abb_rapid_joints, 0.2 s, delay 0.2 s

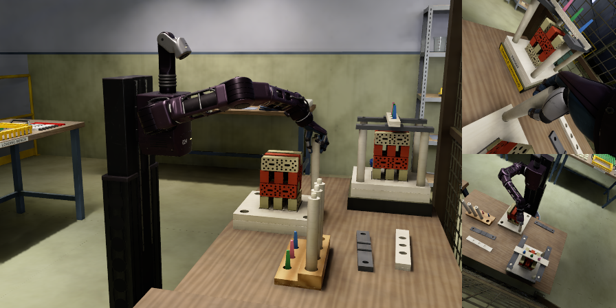R joints 109 6 -112 76 87 -48 48, 582 112 238, 0 0 -100, 87 50 0, 23, tips 12 21 104, 20 56 105, 6 57 105, -9 36 47, -18 35 43. Torso joints 643. Base. Camera 750 -1594 586, -27 94 -21, 96 28 0
MoveAbsJ [109.1,5.8,-111.6,76.4,86.5,-47.9,47.6], vmax, fine, tool0;
g_MoveTo 22.9;
Set_thumb [12.2,20.9,104.2];
Set_index [20.1,55.9,105.4];
Set_middle [5.6,57.0,105.1];
Set_ring [-8.9,35.8,47.0];
Set_little [-18.4,35.1,42.6];
Set_torso [643.3];
Set_base [0.0,0.0,0.0];

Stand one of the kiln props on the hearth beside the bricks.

MoveAbsJ [108.7,5.6,-112.1,76.7,85.4,-47.6,48.4], vmax, fine, tool0;
g_MoveTo 8.1;
Set_thumb [13.8,37.4,100.1];
Set_index [18.8,47.2,103.1];
Set_middle [5.2,48.9,102.1];
Set_ring [-9.1,36.0,46.8];
Set_little [-18.1,35.1,42.5];
Set_base [-0.1,-0.2,0.0];
